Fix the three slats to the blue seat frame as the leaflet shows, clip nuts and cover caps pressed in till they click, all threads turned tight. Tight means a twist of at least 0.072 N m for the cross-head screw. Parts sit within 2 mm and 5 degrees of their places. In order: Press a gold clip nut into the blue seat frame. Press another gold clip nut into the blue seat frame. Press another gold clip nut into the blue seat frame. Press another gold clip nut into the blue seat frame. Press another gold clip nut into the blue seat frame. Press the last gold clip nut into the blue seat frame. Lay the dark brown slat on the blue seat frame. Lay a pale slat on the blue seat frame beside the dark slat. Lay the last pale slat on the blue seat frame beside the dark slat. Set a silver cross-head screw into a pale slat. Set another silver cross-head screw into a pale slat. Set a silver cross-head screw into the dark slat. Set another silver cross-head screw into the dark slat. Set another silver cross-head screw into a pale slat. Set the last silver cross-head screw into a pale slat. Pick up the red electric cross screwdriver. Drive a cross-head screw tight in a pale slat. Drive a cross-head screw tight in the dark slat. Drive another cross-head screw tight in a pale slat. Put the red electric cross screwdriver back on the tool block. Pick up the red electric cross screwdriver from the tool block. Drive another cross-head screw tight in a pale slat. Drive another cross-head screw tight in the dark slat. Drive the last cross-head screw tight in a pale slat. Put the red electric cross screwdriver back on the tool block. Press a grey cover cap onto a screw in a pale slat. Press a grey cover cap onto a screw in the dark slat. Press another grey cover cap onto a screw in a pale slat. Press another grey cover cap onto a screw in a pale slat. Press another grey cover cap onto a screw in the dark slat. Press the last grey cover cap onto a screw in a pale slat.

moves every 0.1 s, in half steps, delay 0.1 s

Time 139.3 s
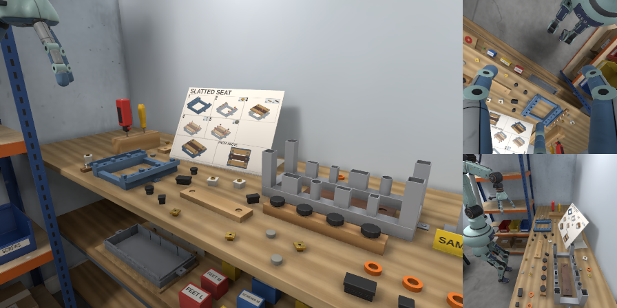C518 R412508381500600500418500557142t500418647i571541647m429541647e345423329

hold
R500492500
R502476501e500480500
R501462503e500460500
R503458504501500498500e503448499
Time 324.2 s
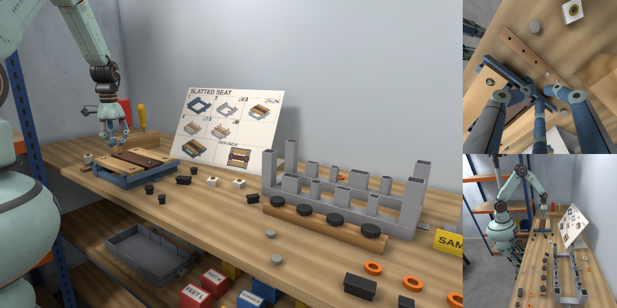C518 R387573501500600499543501590016t500484647i513508646m486508646e384443447

R491526509
hold
hold
hold
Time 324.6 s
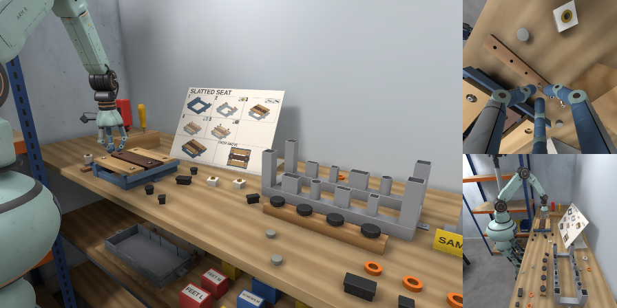C518 R386578503499600500544500590016t500484647i513508646m486508646e383446450

R501516498
R501530498
R500532500
R500524500
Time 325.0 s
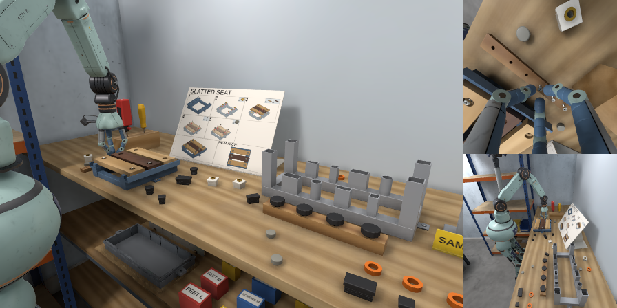C518 R386582502499600500544500590016t500484647i513508646m486508646e384448452

R500514500
hold
hold
Rt500506500i497498501m503498501
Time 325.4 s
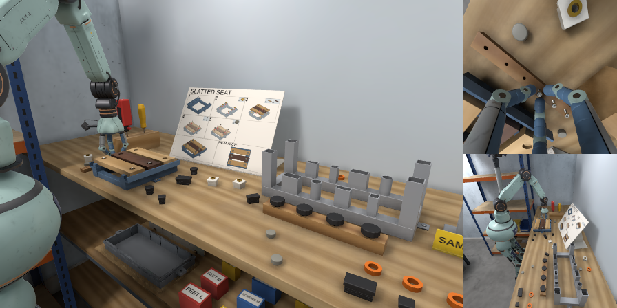C518 R386584502499600500544500590016t500484647i513508646m486508646e384450453

hold
Rt500506499i496497500m504498500
Rt500506500i495497500m505497500
Rt500505500i495497500m505497500
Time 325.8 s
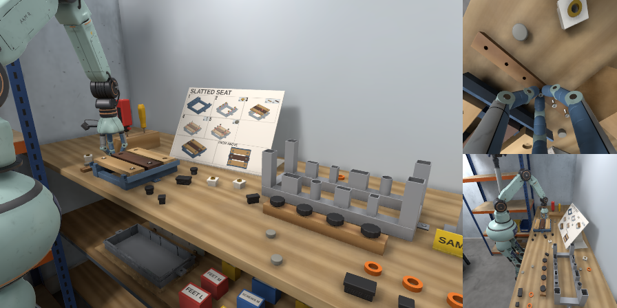C518 R386584502499600500544500590007t500490647i510506647m489506647e384450453

Rt500502499i496498498m504498498
Rt500505496i492495494m508496494
Rt500508494i488493491m512493491
Rm511494493
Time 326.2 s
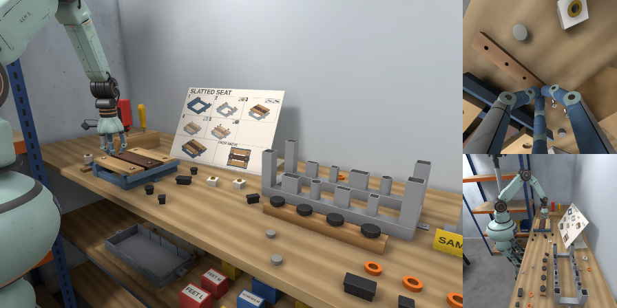C518 R386584502499600500544500590004t500492646i509505646m490505646e384450453

Ri489495494
Ri489496494
R500498500t500506497
R500494500t500504498i488498494m513496494
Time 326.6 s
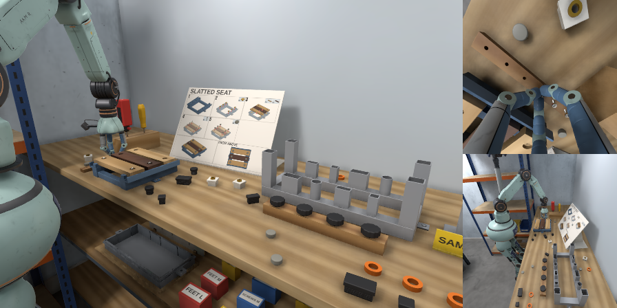C518 R386584502499600500544500590000t500495644i509502645m490502645e384449453

R501486503m512499495
R503472504501500498500t500504498i490498496m509499496
R504454500
R506440492i491496495m509497495
